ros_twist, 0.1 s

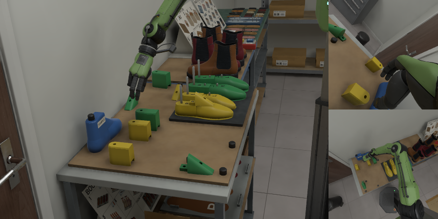R 418 -579 199, 11 -24 -96, 90 43 0, 54, tips 14 13 124, 24 82 125, 6 82 125, -10 40 66. Base. Camera 1332 476 746, -64 -65 -41, -69 72 -7

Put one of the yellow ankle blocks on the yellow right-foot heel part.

twist: {linear: {x: 0.004, y: 0.001, z: -0.094}, angular: {x: 0.00, y: 0.00, z: 0.00}}
gripper: {position: 0.054}
thumb: {thumb_x: 0.000, thumb_y: 0.000, thumb_z: 0.000}
index: {index_x: 0.000, index_y: 0.000, index_z: 0.000}
middle: {middle_x: 0.000, middle_y: 0.000, middle_z: 0.000}
ring: {ring_x: 0.000, ring_y: 0.000, ring_z: 0.000}
cmd_vel: {linear: {x: 0.000, y: 0.000}, angular: {z: 0.00}}
